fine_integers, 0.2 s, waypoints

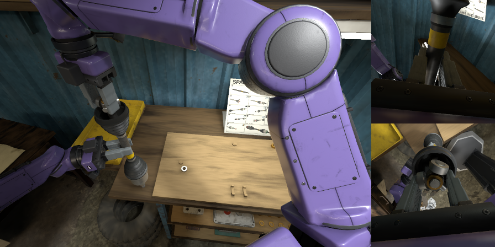R 489 22 466, -1 -1 -100, -74 -67 1, 44. L 491 9 290, -16 -99 1, 99 -16 1, 25. Base. Head -23 45. Camera 126 -32 713, 65 -28 -71, -40 -92 0
48912,2244,46612,28627,-12757,-36,4369,49140,943,28957,13156,11173,-13262,2461,0,0,0,-4086,7850

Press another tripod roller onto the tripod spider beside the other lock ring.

48901,2248,46603,28455,-13106,-15,6169,49085,937,29038,13140,11143,-13260,1453,22,4,4,-3923,7853
